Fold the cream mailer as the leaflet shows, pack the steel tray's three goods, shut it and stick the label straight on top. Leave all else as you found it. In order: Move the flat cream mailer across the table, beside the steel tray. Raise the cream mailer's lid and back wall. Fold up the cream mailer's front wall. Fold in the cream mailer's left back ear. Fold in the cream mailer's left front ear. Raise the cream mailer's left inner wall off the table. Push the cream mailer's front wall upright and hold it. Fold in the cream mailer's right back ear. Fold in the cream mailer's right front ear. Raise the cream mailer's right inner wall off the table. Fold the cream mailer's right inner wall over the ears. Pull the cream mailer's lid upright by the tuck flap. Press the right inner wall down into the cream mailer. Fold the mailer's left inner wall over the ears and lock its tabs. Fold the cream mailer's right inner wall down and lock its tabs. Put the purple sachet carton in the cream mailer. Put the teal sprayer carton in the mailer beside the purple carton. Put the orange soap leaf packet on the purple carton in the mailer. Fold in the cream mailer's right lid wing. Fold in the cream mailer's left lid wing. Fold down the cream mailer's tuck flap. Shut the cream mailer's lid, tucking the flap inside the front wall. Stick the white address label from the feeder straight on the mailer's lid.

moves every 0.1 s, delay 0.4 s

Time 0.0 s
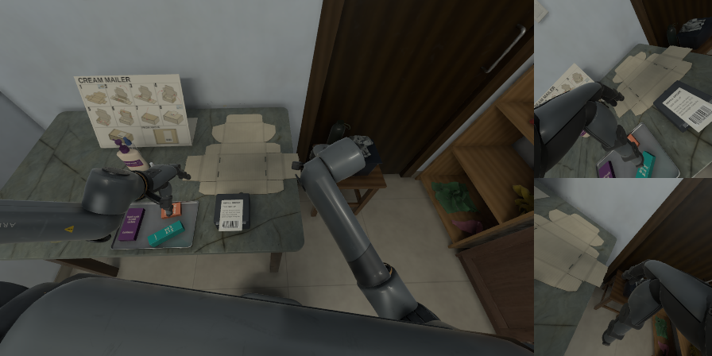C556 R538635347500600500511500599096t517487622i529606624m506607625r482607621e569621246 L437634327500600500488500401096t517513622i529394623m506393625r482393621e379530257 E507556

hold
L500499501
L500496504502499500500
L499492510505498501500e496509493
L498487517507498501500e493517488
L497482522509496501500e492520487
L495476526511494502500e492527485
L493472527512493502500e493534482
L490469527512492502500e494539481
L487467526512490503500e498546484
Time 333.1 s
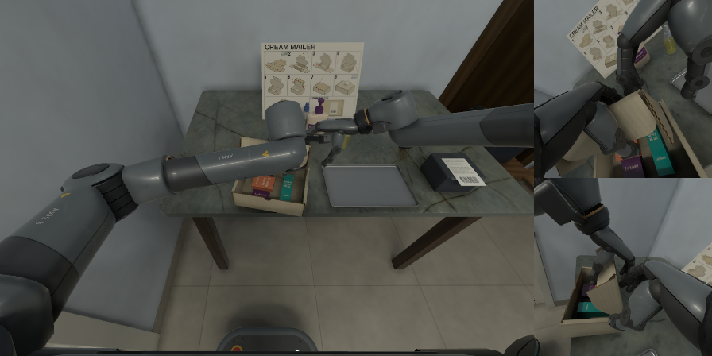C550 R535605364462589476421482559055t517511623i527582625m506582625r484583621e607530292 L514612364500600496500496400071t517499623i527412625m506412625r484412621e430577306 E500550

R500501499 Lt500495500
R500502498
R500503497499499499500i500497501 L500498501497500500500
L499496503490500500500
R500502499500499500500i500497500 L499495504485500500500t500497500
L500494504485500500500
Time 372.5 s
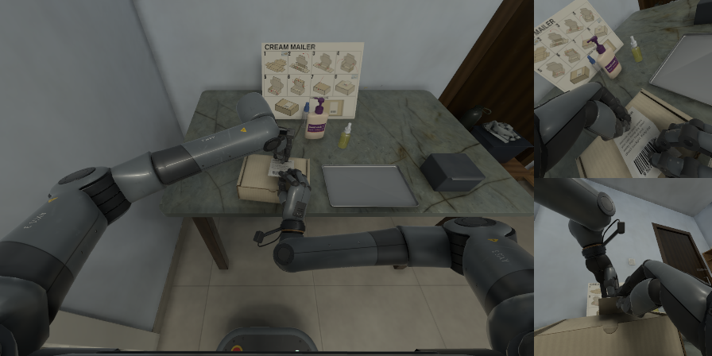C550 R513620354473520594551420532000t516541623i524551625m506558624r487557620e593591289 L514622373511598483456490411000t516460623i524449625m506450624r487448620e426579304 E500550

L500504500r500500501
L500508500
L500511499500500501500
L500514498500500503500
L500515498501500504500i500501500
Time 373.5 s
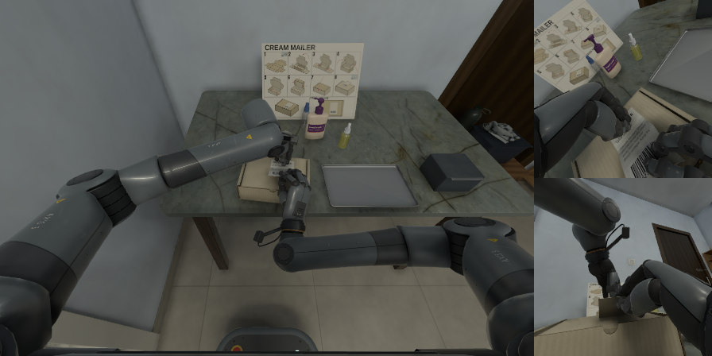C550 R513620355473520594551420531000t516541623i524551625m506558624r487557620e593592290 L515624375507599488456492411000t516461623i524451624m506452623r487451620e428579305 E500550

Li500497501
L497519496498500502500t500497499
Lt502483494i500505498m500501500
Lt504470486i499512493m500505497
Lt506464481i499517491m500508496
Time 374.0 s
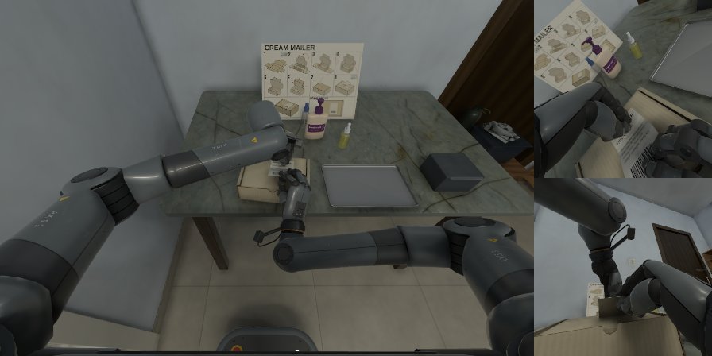C550 R513620355473520594551420531000t516541623i524551625m506558624r487557620e593592290 L516624375502600491455492411000t516462623i524452623m506452623r487449621e429579306 E500550

Rt501503499i500497499m500499500
R500499501t499500500i500499500m500499500
Rt500499500i500501500m500501500r500501500
Rt501499500i500502500m500502500r500502500 Lt507467482i499518490
R500500501t501498500i500504500m500503500r500503500
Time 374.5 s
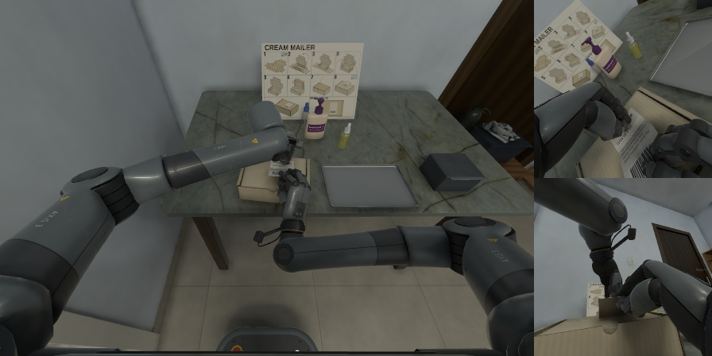C550 R513620355473520594551420532000t516541623i524551625m506558624r487557620e593592290 L516624375501600491455493411000t515458622i524452623m506452623r487449621e429579305 E500550

R500499502t501497500m500504500r500504500
Rt502491500i501512500m500508500r499507500 Lm500508496
Rt502490500i501510500m500506501r500505500 Lt506471484i499515492m500506497
R500501501t503490500m500502501r500502500 Lt505478489i499511495m500504498
R499501501500500500500t503493500i500502500m500498500 Lt503485493i500506497m500501499
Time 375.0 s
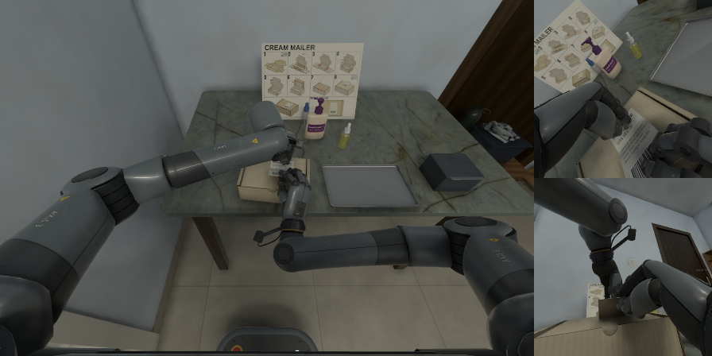C550 R513619355473520594551420531003t515538623i524554625m506560624r486559620e593591290 L516624375501600491455493411000t515457622i524452623m506452623r487449621e429579306 E500550

Rt503495500 Lt502493497i500501500m500499501
Rt504497501 Lt501501499i500496501m500496502
Lt502493497i500501500m500499501
Rt503500501 Lt504478490i499508496m500503499
R499501501r500500501 Lt506466482i499516492m500507497
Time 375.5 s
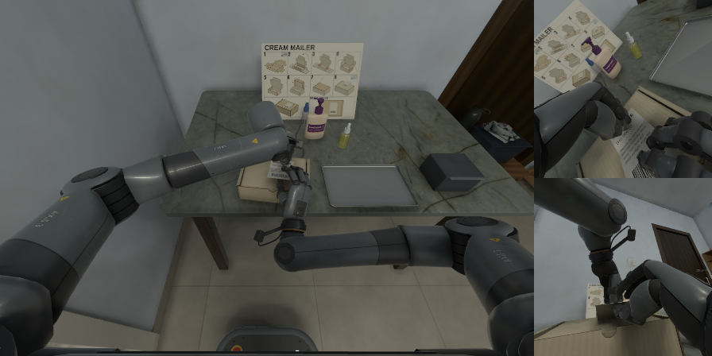C550 R514619355473519594551420531021t515527623i525564625m506565624r486564620e593591290 L516624375501600491455493411000t515458622i524452623m506451623r487449621e429579306 E500550

R499501500t502501501 Lt507466482
Rt501501500
R499501500 Li499516491
R499501500t501502500 Lm500508496
R500501499 Lt506474487i499512494m500505498
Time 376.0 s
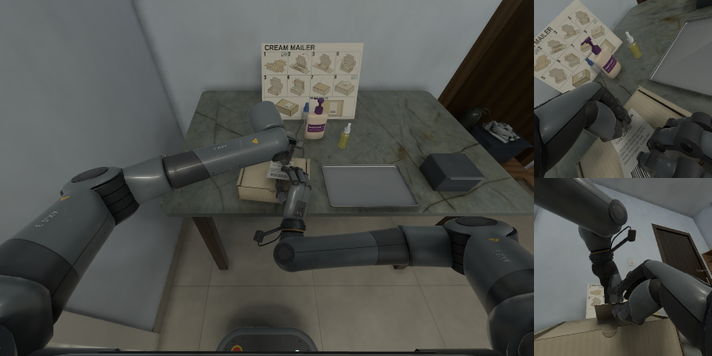C550 R513619355473519594551420531021t518527624i525564625m506564624r486564621e593591290 L516624375501600491455493411000t514458621i524453623m506452622r487449621e429579306 E500550

R500501499t501502500 Lt504482491i499508496m500503499
Rt501503499 Lt503489495i500503499m500500501
R499501499 Lt502497498i500498501m500497502
Rt500503499 Lt501501500i500495502m500496503
R500501499t501504499 Lt500501500m500495503
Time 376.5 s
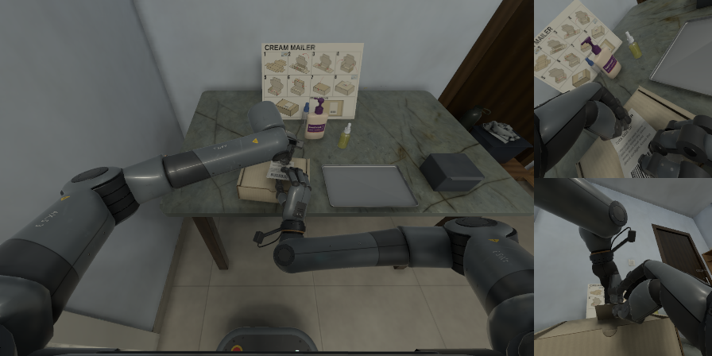C550 R513619354473519594551420531021t517527624i525564625m506564624r486564621e593591290 L516624375501600491455493411000t514458622i524453623m506451623r487449621e429579306 E500550

R500501498
Li500494502
R500501498t501504499 Lt500499499
R500500498e502503496
R500500498t501504499e503505493 Lt501493498i500498501m500497502
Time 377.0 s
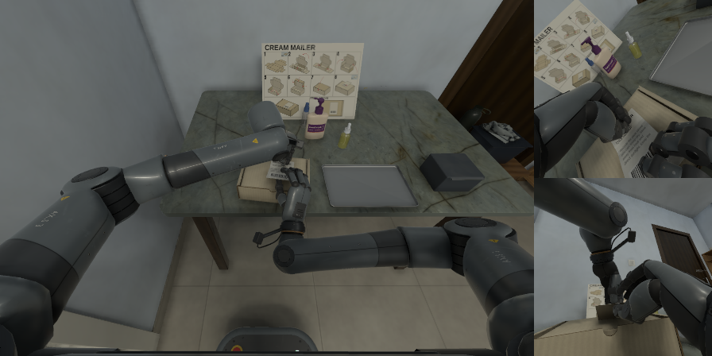C550 R513619353473519594551419531020t517528624i525564625m506564624r486564621e593592290 L516624375501600491455493411000t514461622i524453623m506452623r487449621e429579306 E500550

Re503506492 Lt504479492i499506497m500501500
R500501498 Lt506467483i499514492m500506497
Rt501504499 Lt506467482i499515492
Lt507468483m500507497
Li499515492
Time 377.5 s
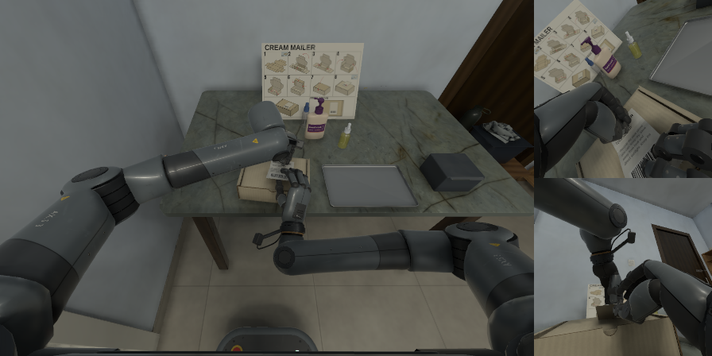C550 R513619353473519594551420531019t517529624i525564625m506564624r486564621e594593288 L516624375501600491455492411000t514461621i524453623m506452622r487450621e429579305 E500550

Lt507469483
Lt507469483i499516492
hold
R501501500 Lt508468483m500508496
Li499516491
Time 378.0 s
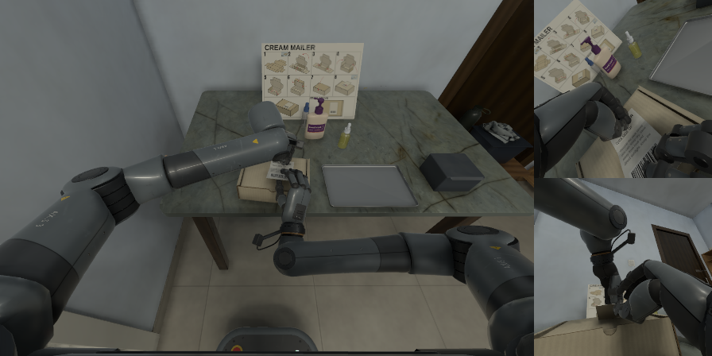C550 R513619352473519594551420531018t517530623i525564625m506564624r486564621e594594287 L516624375501600491455492411000t514457621i524453622m506451622r487450620e429579306 E500550

R500501499
Rt501502500
R500501499
R500501499
R500501499t502501499
R500501499
R501502500t500498500
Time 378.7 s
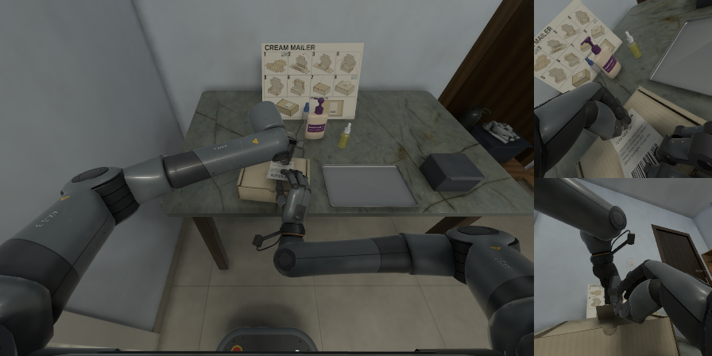C550 R513619352473519594551420531017t517531623i525564625m506564624r486564621e594594287 L516624375501600491455492411000t514457621i523453623m506451622r487450621e429579306 E500550

R500502501t499498501
R500502501
R500501501
hold
hold
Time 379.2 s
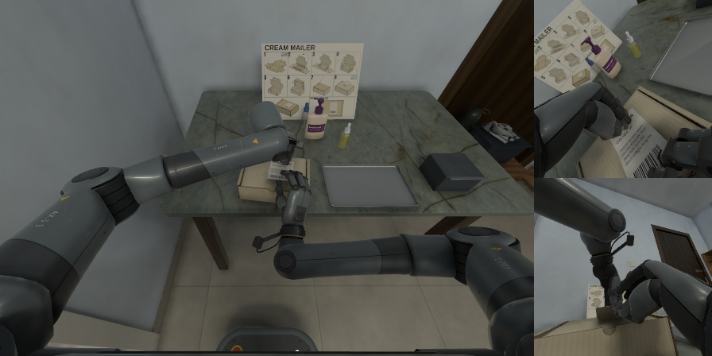C549 R513619351473519594551420531017t518531623i525564625m506564624r486564621e595594287 L516624375501600491455492411000t514457621i523453623m506451622r487449621e429579306 E500550

hold
hold
hold
R501503504
L497518498
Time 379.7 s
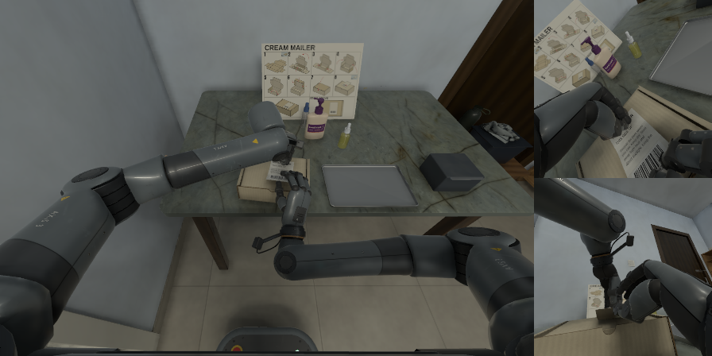C549 R513619350473519594551420531018t517530624i525564625m506564624r486564621e595594287 L516624375501600491455492411000t514457621i523453623m506451622r487449621e429579306 E500550

hold
hold
R501502502
R502502502
R503501502
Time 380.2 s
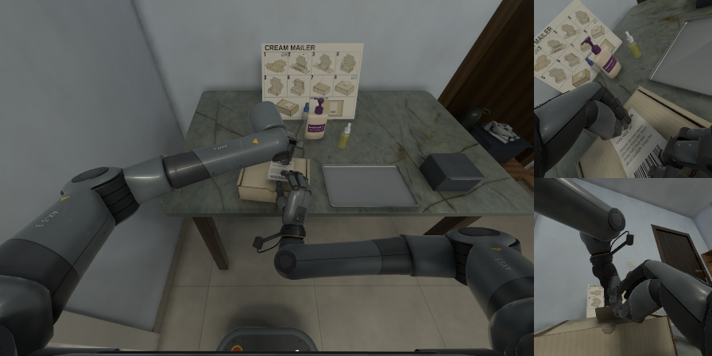C549 R513619351473519594551420531018t517530624i525564625m506564624r486564621e595594287 L516624375501600491455492411000t514457621i523453623m506451622r487450621e429579306 E500550

hold
R502502502
R501502501
hold
R500501501
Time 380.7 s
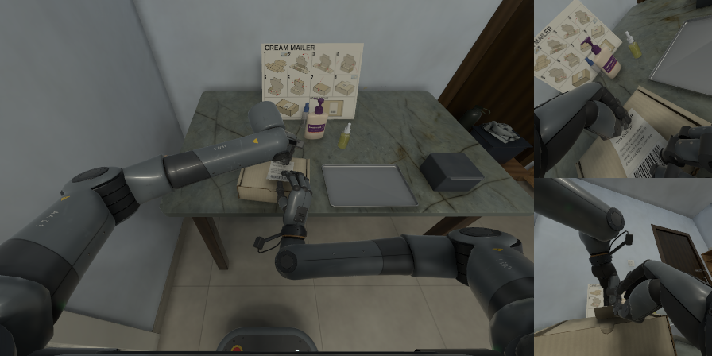C549 R514619351473519594551420531018t517530624i525564625m506564624r486564621e595594287 L516624375501600491455492411000t514457621i523453623m506451622r487450621e429579306 E500550

R500502500
R500502500
R500501500
R500501500
R500502500
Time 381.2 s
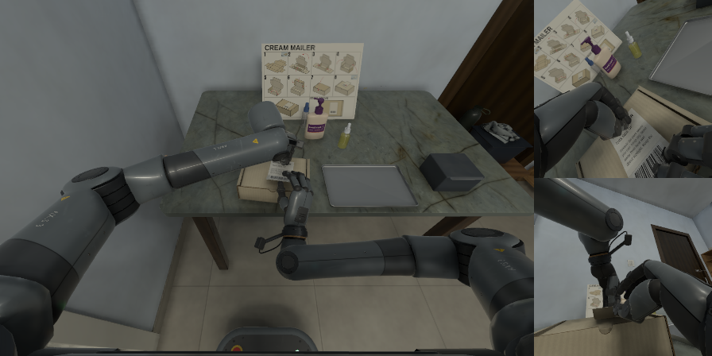C549 R514619350473519594551420531018t517530624i525564625m506564624r486564621e596594286 L516624375501600491455492411000t514457621i523453623m506451622r487450621e429579306 E500550

R500502500
R499501499
R499501499
R500502500
hold
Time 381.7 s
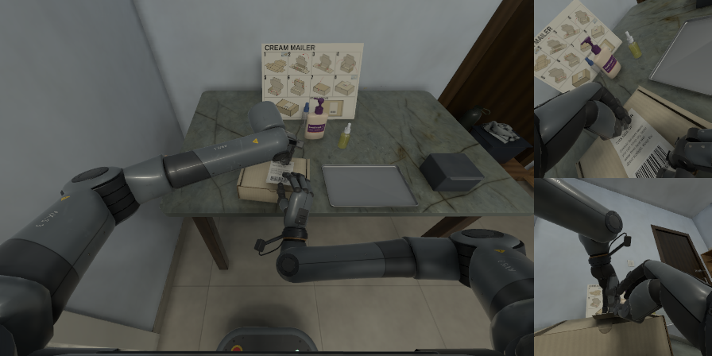C549 R514619349473519594551420531018t517530624i525564625m506564624r486564621e596594286 L516624375501600491455492411000t514457621i523453623m506451622r487450621e429579306 E500550

hold
hold
R509494500500500499500t500495500i500505500m500505501r500505500 L497512498
R520486498500498498500t500489500i501511500m500510501r499510500 L497506497
R531482500500495494500t500485500i501515500m500515500r499514500 L495501494m500509496
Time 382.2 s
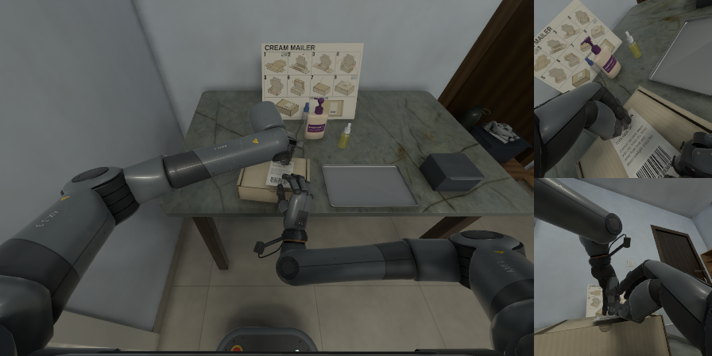C549 R514619348473519594551420531018t517530624i525564625m506564624r486564621e596595286 L516624375501600491455492411000t514457621i523453623m506451622r487450621e429579306 E500550

R539481502500493491500r499511500e541455489 L493497489499500501500
R543481503500491490500e540448484 L491496480499500503500
R544481504501491490500e535448478 L489499475499501504500
R545484505501492491500e528452474 L492507482
R546486507501493492500e523454472 L496512492499500501500
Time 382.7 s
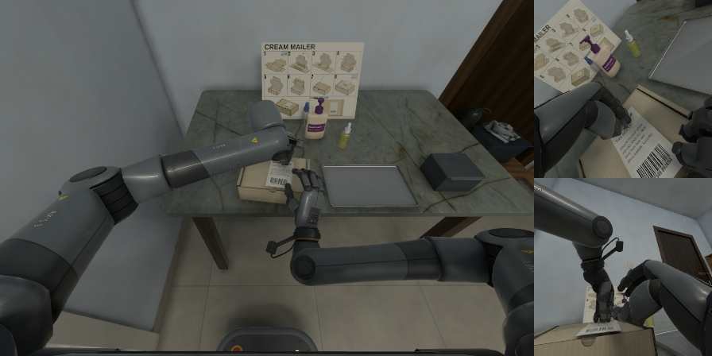C550 R524613347469522593543417534042t517518624i526577625m506576625r485576621e610581281 L514623372500599489455490411000t514455621i524452623m506449624r487449621e427578304 E500550

R548489508500493492500 L499510498t507476488i499514493m500509496
R549489509500493492500 Lt505483492i499509496m500506498
R548489509500494492500 Lt503490496i500504499m500503500
R544490509500494493500 Lt502498499i500499501m500500501
R528494506500496496500 Lt501502500i500496502m500498502
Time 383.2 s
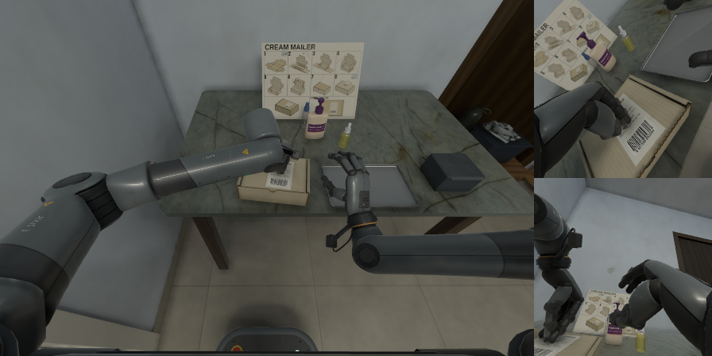C550 R546604349460526588525411538050t517514624i527580625m506580624r484580621e623559270 L511624364496599489455489411000t514455621i524452623m506449623r487449621e423579303 E500550

Lt501502499
hold
R499501502
hold
L499510498i500494502
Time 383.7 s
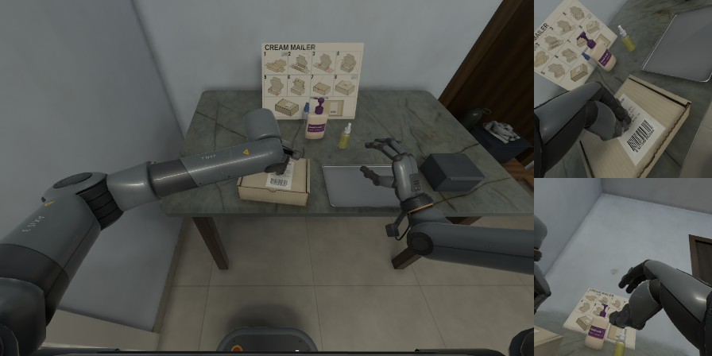C550 R569598354454532583508408539050t517514624i527580625m506580624r484580621e628543257 L511624364496599489455488411000t514459622i524453623m506450624r487449621e423579303 E500550

hold
L498510499497500499500
L498510499496500497500
L498510499496499495500m500498502
L497510499495499493500m500498502
L497510499495499493500
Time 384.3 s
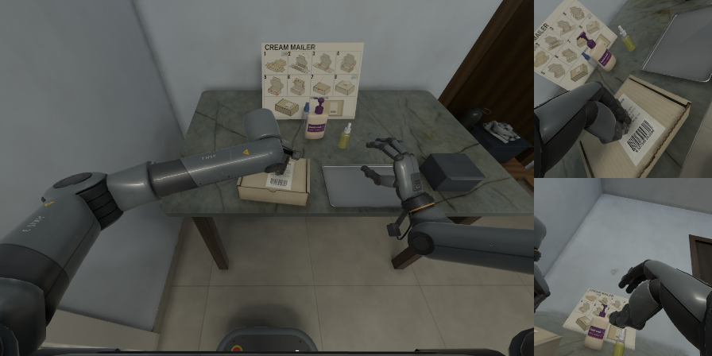C550 R570598354454531583509408539050t517514624i527580625m506580624r484580621e628543257 L511624364496599489455488411000t514462621i523453623m506450624r487449621e423579303 E500550

L498510499495499494500
L498510498496499496500t500499500
hold
Li500499500
hold
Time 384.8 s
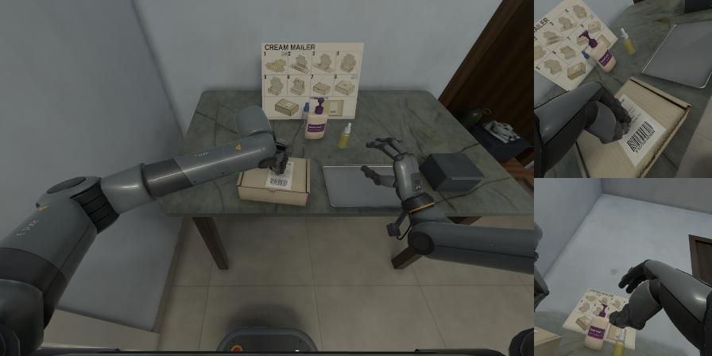C550 R569598354454531583509408539050t517514624i527580625m506580624r484580621e628543257 L511624365506599484455489412000t514462622i524451624m506451623r487450620e420581301 E500550

L499510498i500500499
L499504498t500498500
L500498496i500501500
L507495491m500498501
L513495486500500499500
L511502488501500499500t501486494i499509496m500504498
